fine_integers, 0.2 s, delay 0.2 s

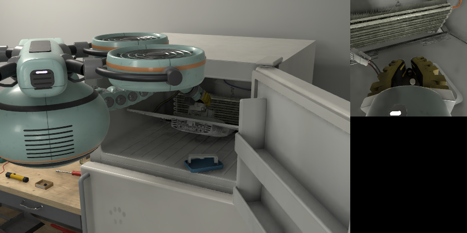R 432 -633 174, 33 -69 -64, -83 -54 15, 12. Camera -1150 -20 648, 91 -28 -30, -29 -96 -1
43222,-63307,17367,21971,-10950,9066,1244

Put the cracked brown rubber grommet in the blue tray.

42467,-62387,19160,21047,-10755,10224,955
